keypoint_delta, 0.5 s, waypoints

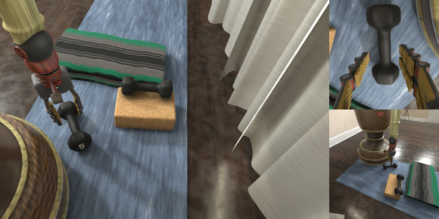R -244 619 460, 7 100 4, -87 8 -49, 59. Camera 734, 10 77 63, 99 -13 0

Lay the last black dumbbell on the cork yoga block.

R505588503485501492515499509
